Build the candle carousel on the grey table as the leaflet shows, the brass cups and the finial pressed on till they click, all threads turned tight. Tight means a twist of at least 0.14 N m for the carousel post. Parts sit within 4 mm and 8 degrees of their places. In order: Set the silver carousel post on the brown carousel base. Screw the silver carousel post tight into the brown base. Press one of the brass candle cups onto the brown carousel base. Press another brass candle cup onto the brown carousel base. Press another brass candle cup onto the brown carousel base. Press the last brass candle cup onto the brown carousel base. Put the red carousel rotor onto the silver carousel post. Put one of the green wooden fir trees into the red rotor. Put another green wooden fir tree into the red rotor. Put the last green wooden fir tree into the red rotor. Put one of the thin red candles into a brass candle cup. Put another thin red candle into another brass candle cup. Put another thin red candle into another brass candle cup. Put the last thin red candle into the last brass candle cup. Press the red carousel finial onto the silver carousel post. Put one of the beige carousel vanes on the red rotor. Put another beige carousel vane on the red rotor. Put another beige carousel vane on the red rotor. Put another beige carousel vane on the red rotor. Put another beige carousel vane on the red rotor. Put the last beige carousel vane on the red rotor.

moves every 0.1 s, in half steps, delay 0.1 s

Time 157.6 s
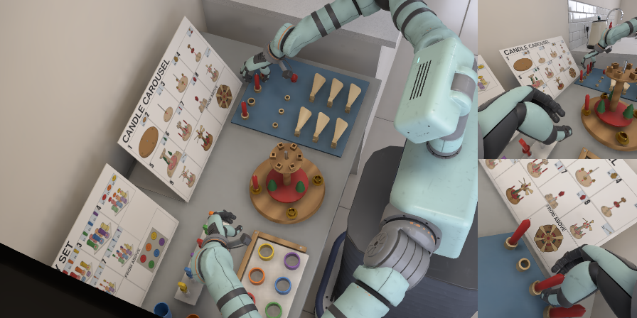C562 R475897523500600500400500509030t512518605i518561605m504560605e565827539 L464864398549579537561499420016t513475605i518446605m503447605e499827303

R504526499t500505500i500496500m500496500
R502510499
R502500499t500505500i500496500m500495500
Rt500505500i500496500m500495500
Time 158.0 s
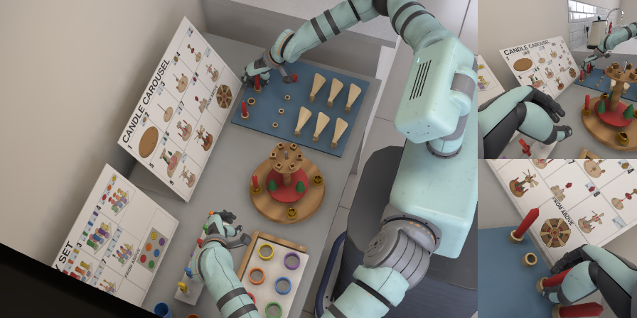C562 R475901523500600500400500509021t513523605i518557605m504556605e565829538 L464864398549579537561499420016t513475605i518446605m503447605e499827303

Rt500504500i500496500m500495500
Rt500504500i500496500m500495500
Rt500505500i500496500m500495500
Ri500496500m500495500
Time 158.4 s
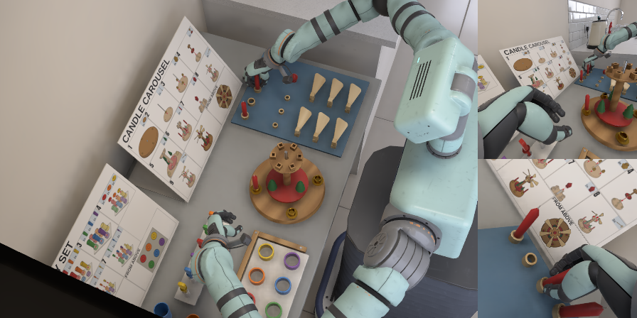C562 R475901523500600501400500509011t513528605i518552605m504550605e565829538 L464864398549579537561499420016t513475605i518446605m503447605e499827303

Rt500501500i500496500m500497500
Rt500500499i500496500m500501499
Rt500504499i500499500m500499499
Rt501509498i500498499m500497499
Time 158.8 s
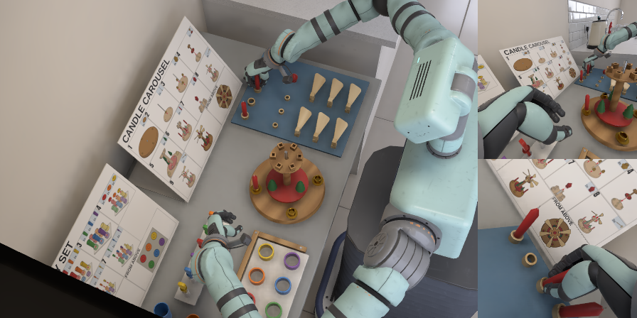C562 R475901523500600501400500509009t513527605i518549606m504550605e565829538 L464864398549579537561499420016t513475605i518446605m503447605e499827303

Rt501511497i500497498
Rt501509497m500496499
R502488499t500508498i499496499
R502468499t500507498i499495499
